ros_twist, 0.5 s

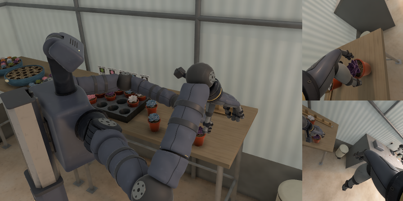R 364 -451 389, 0 0 -100, 100 0 0, 96, tips 15 -12 123, 21 106 124, 4 106 125, -13 107 122, -28 104 102. L 596 -148 81, 15 23 -96, -83 55 0, 81, tips 16 1 124, 24 -95 126, 7 -96 126, -10 -40 66, -21 -39 60. Base. Camera -200 -906 875, 50 72 -49, 80 -59 -6

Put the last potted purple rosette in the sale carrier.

right_twist: {linear: {x: 0.000, y: 0.000, z: 0.000}, angular: {x: 0.00, y: 0.00, z: 0.00}}
right_gripper: {position: 0.096}
right_thumb: {thumb_x: 0.000, thumb_y: 0.000, thumb_z: 0.000}
right_index: {index_x: 0.000, index_y: 0.000, index_z: 0.000}
right_middle: {middle_x: 0.000, middle_y: 0.000, middle_z: 0.000}
right_ring: {ring_x: 0.000, ring_y: 0.000, ring_z: 0.000}
right_little: {little_x: 0.000, little_y: 0.000, little_z: 0.000}
left_twist: {linear: {x: -0.001, y: -0.001, z: -0.028}, angular: {x: 0.00, y: 0.00, z: 0.00}}
left_gripper: {position: 0.064}
left_thumb: {thumb_x: -0.001, thumb_y: -0.011, thumb_z: 0.000}
left_index: {index_x: 0.000, index_y: 0.009, index_z: 0.000}
left_middle: {middle_x: 0.000, middle_y: 0.013, middle_z: 0.000}
left_ring: {ring_x: 0.000, ring_y: 0.000, ring_z: 0.000}
left_little: {little_x: 0.000, little_y: 0.000, little_z: 0.000}
cmd_vel: {linear: {x: 0.000, y: 0.000}, angular: {z: 0.000}}
